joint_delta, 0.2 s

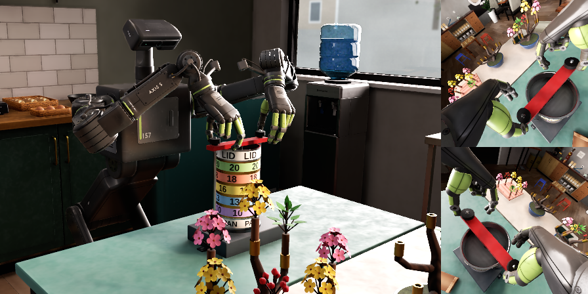R joints 89 26 -54 92 75 -98 44, 507 -63 299, -19 13 -97, 93 33 -14, 59, tips 13 7 124, 23 81 125, 6 82 125, -10 40 66, -22 39 60. L joints 111 37 -87 92 96 -76 44, 515 93 299, -19 -12 -97, -94 31 14, 59, tips 17 -7 125, 24 -81 125, 6 -81 125, -10 -41 66, -22 -39 60. Torso joints 310. Base. Camera 1532 -945 587, -74 63 -22, 65 76 1

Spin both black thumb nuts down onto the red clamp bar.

R506477492460489510486484t505506500i500501500m500501500r500500500l500500500 L497482494456504504472483t496493500i500500500m501500500r500500499l500500500 B500500500
